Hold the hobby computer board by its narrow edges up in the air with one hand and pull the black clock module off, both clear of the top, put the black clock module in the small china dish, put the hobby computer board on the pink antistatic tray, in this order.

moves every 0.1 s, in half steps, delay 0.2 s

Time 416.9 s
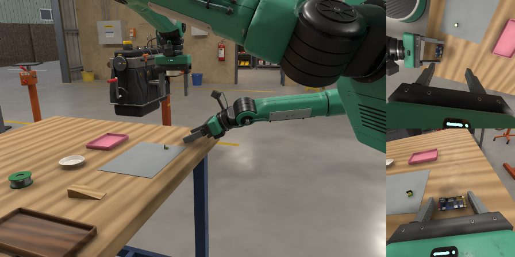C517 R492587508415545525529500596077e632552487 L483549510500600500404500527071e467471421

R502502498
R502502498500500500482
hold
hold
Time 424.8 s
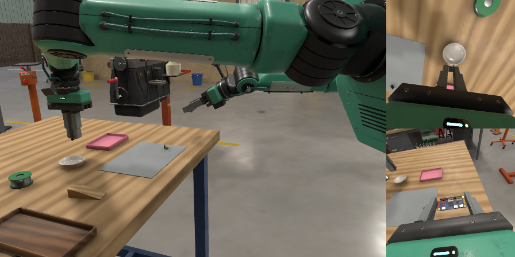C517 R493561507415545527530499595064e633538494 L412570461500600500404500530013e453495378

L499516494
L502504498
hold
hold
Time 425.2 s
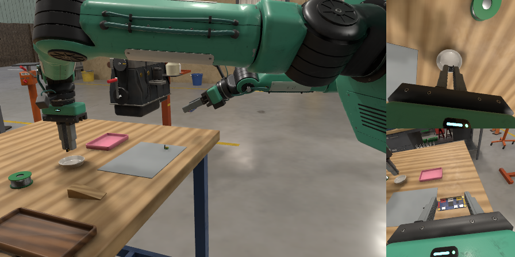C517 R493561507415545527530499595064e633538494 L409576460500600500405500530013e452496379

hold
hold
L504496498
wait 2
L506502495
L507512493500498498500
L507524491
L505528493e502490516
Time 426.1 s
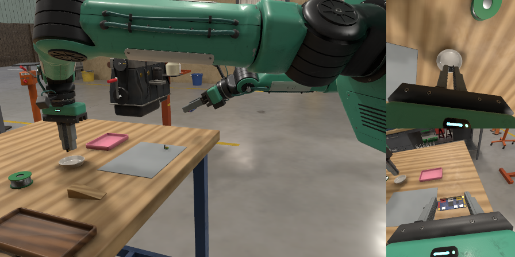C517 R493561507415545527530499595064e633538494 L410576460500600500404500530013e452496379

L506528495e500490520
L506522495
L504516496
L504508498
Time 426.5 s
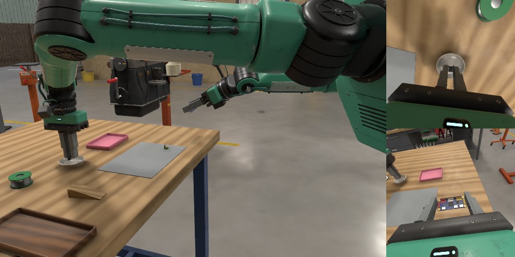C517 R493561507415545527530499595064e633538494 L410582459501600500404501529013e452495381

L504502498
hold
hold
R502512498 L504498498500500500510
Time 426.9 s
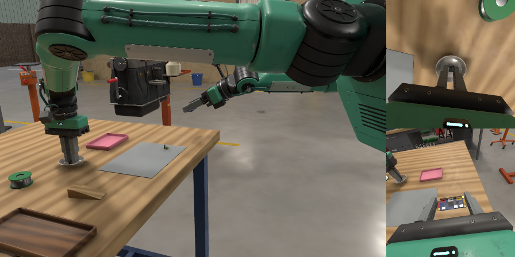C517 R493561507415545527530499595064e633538494 L410585458500600500404500529013e452495382

R502528498 L504498498500500500509
R502546500 L502496498
R502556500 L502490498
R504566498 L504478500
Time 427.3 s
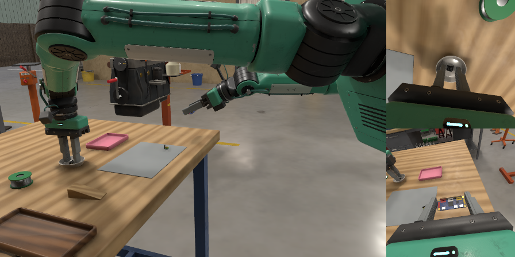C517 R493564507415545527530499595064e633540494 L410585458500600500404500529022e452496382

R504568500498498500500 L506464499
R502562498e494526485 L508444501
R502552500e492518487 L515432506
R504538498e492516487 L534436518
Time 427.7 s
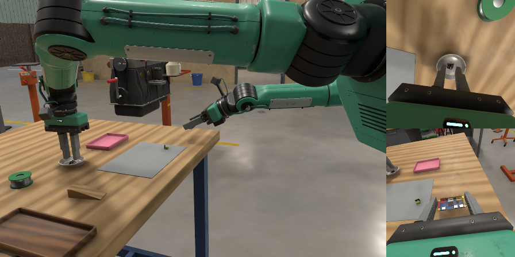C517 R492577507415545526529499596064e633547490 L410582459500600500404500529022e452495380

R504524498e495512489 L554448528
R504514498e493508493 L558468532
R502506500e494502497 L552484528
R502502498e494500497 L539494520
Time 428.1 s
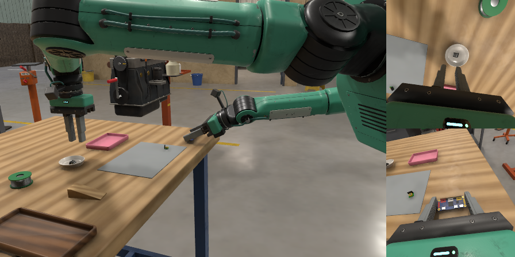C517 R493587507415546526529500596064e633551488 L416570462500600500404500529022e453494378

Re494498497 L528496513
L517498506
hold
L502498498
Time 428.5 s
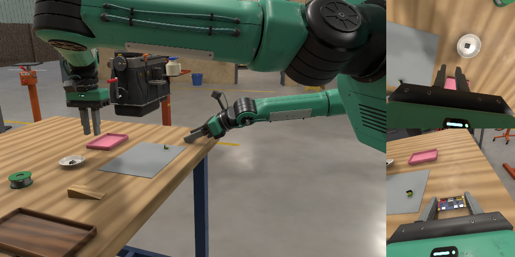C517 R493587508415545526529500596064e632552488 L424568467500600500404500529022e453492380

hold
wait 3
L500496498
hold
hold
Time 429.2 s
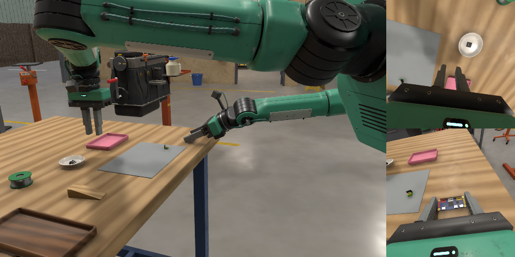C517 R493587508415545526529500596064e633552488 L425568467500600500404500529022e453491380

hold
R502500498500500500510 L519498510496512500540
R502500498500500500507 L539496522494524503540
L563494537491540505540
R504496498 L578494545489550505536
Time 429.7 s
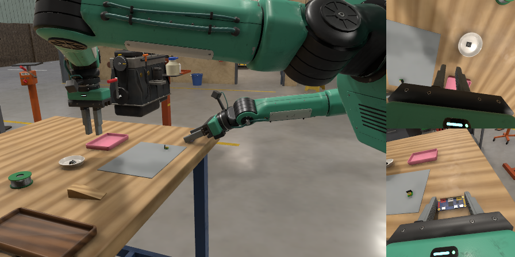C517 R493587508415545526529500596065e633552488 L426568468500600499405501532032e453491381

R511486495 L587496554487556508500
R525474491 L591496556487558510500
R547464487 L593496556489560511500
R564460483e556498528 L593496556491562511500
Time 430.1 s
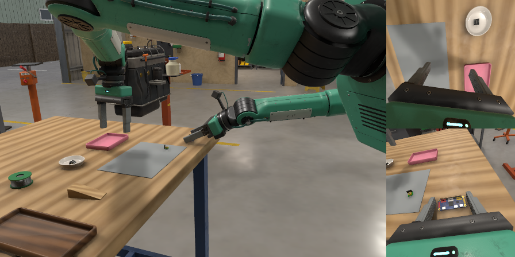C517 R493587507415545526529500596071e633552488 L441568477494600492421500561090e455482394

R576460477e568500528 L591498556491562513500
R582464475e575502526 L591502556494560515500
R586470474500500500500e575506520 L591506558496560515500
R584474474e574506516 L591508558496562517500
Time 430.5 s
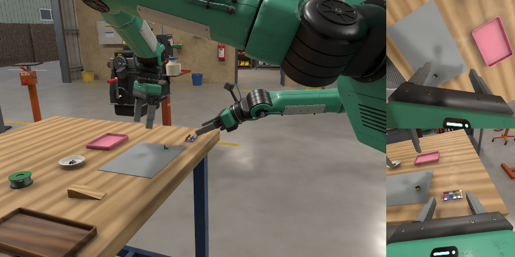C517 R505579504415545526529500596071e645552493 L460568489481598490454500589090e461474410

R574480477e564504511 L591512556498562516500
R562486481e553504508 L591516556502560516500
R545490485e539502504 L578526547504554514500
R531494488e527500503 L565532539503544512500
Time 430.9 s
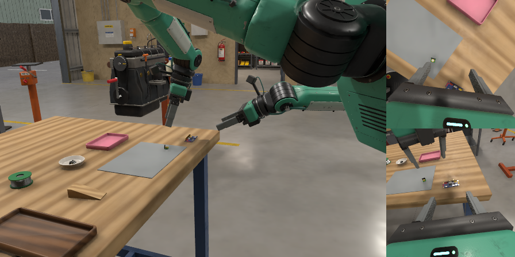C517 R520574499415545526529500596071e661554496 L477569500467594497492501600090e470470427

R515496494 L541532523503526506500
L522530514
L509516505
hold
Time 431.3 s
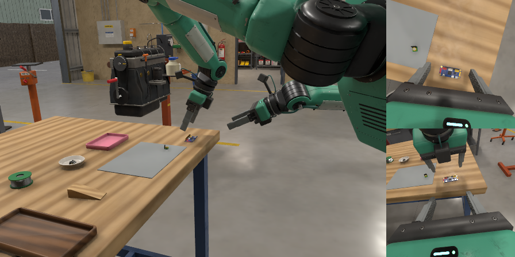C517 R528573496415545526529500596071e667555496 L493576509460591511528500596090e478470439

L504496498500500500500
hold
R504498500 L502498498500500500487
L500504498
